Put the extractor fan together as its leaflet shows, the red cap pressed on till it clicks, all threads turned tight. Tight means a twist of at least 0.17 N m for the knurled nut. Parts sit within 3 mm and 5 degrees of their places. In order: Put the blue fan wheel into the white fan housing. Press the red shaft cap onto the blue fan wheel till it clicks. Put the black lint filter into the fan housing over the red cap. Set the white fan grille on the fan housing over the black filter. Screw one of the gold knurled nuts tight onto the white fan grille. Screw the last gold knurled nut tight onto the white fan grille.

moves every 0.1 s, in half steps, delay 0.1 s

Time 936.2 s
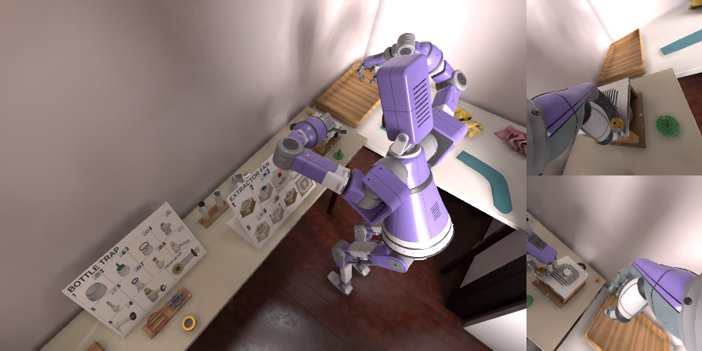C555 R612730539500600500414500551027t515526624i524568625m506567625r490540566e696720517 L567783500500600500478500402018t515470624i523437625m506438625r490457556e514715421

L501500501500478500500t500501500i500499500m500499500
L500500500500458500500t500501500i500498500m500498500e509502517
L500500500500436500500t500501500i500497500m500498500
L500500500500422500500t501501500i500497500m500498500
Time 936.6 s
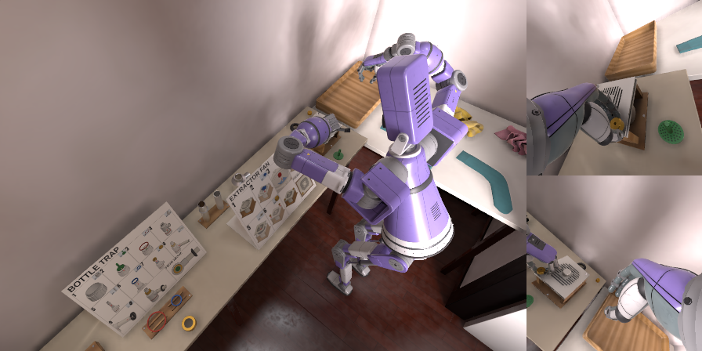C555 R612730539500600500414500551027t515526624i524568625m506567625r490540566e696720517 L567783500500600500499500400022t514473625i523435625m506436625r490457556e515716422

L500502500500410500500t501502500i500499500m500498500e536506558
L500500500499402501500m500497500r500501501
L500500500499398501500i500499500r500502505e559502575
L500500500499396501500m500498500r500503506
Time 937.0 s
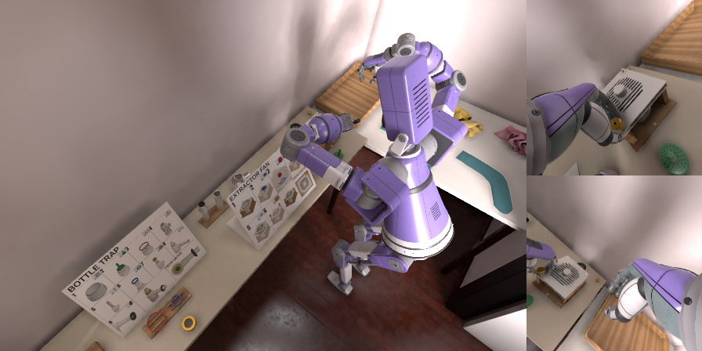C555 R612730539500600500414500551027t515526624i524568625m506567625r490540566e695721517 L567783500501600500559500419026t515474625i523434625m506433625r490457556e521717433

L500500500499400501500r500502506
L500502497499402501500r500501505e561516557
L499500499499410501500r500500504e555508546
L499500499500418503500
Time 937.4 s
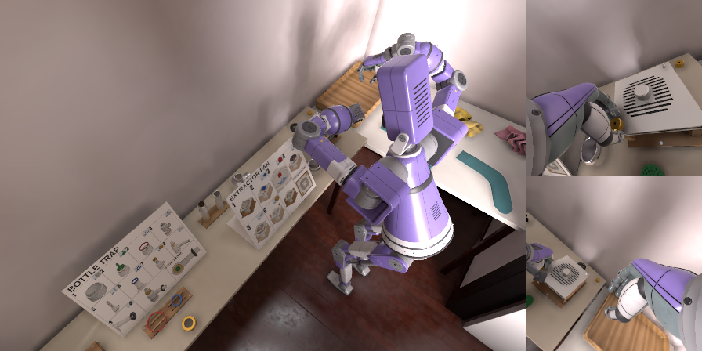C555 R612730539500600500414500551027t515526624i524568625m506567625r490540566e696720517 L567783500501600500599499484027t515475625i523432625m506432625r490460564e536720448

L500500500499436501500
L501502499499454501500r500500501
L500500500499476501500
L500500500
